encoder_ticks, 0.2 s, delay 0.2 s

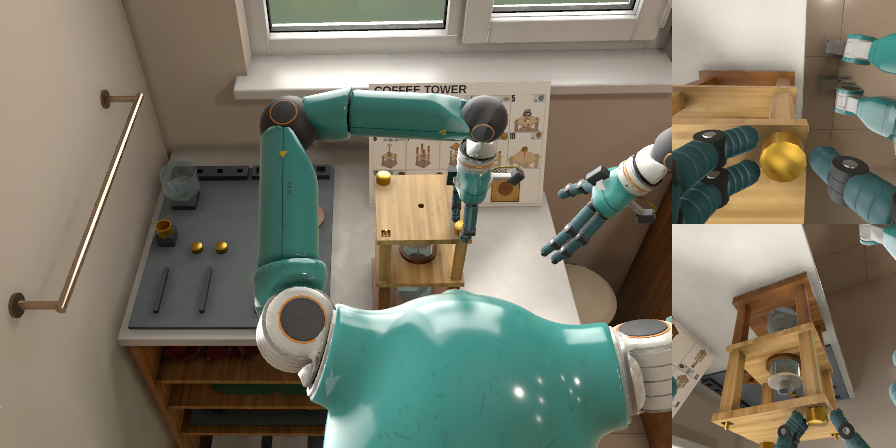R joints 61 86 -21 131 -61 76 79, 328 -171 1133, 14 53 -84, -97 24 0, 126, tips 0 -75 146, 12 74 147, -12 74 147. L joints 114 39 -70 107 -68 93 -83, 331 -10 1108, -1 2 -100, -100 -5 1, 30, tips 0 25 146, 12 -24 147, -12 -22 146. Torso joints 485. Base. Camera -471 96 1971, 67 10 -74, 11 -99 -4
2744,3031,1804,3536,1354,2912,2943,126,0,-75,146,12,74,147,-12,74,147,3340,2487,1248,3260,1279,3110,1102,30,0,25,146,12,-24,147,-12,-22,146,485,0,0,2048

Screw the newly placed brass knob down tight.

2743,3031,1804,3536,1354,2912,2943,126,0,-75,146,12,74,147,-12,74,147,3388,2506,1183,3253,1321,3052,1700,33,0,25,146,12,-24,147,-12,-25,146,484,0,0,2048
